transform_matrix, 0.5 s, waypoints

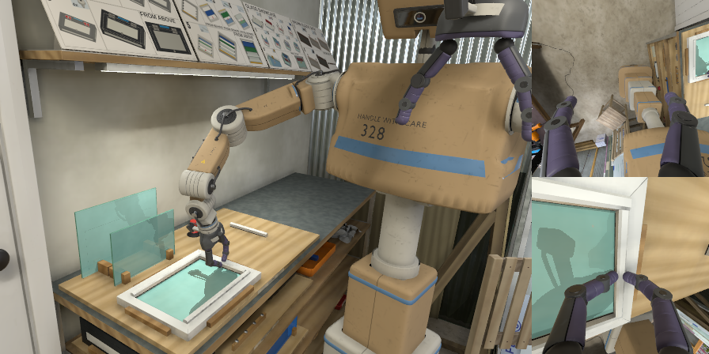R 284 -421 50, -38 -10 -92, -89 -24 40, 6, tips 0 -11 145, 0 11 146. L 394 210 564, 0 0 -100, 0 -100 0, 126, tips 0 75 146, 0 -74 147. Base. Camera 879 355 607, -68 -68 -28, -72 70 4
right matrix: 0.259 -0.887 -0.382 0.284 -0.966 -0.238 -0.103 -0.421 0.000 0.396 -0.918 0.050; gripper: 0.006; thumb: 0.000 -0.011 0.145; index: 0.000 0.011 0.146
left matrix: 1.000 0.000 -0.002 0.394 0.000 -1.000 0.001 0.210 -0.002 -0.001 -1.000 0.564; gripper: 0.126; thumb: 0.000 0.075 0.146; index: 0.000 -0.074 0.147
base: 0.000 0.000 0.000

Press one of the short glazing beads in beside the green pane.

right matrix: 0.259 -0.887 -0.382 0.283 -0.966 -0.238 -0.103 -0.421 0.000 0.396 -0.918 0.050; gripper: 0.022; thumb: 0.000 -0.019 0.145; index: 0.000 0.020 0.146
left matrix: 1.000 0.000 -0.003 0.394 0.000 -1.000 0.000 0.210 -0.003 0.000 -1.000 0.564
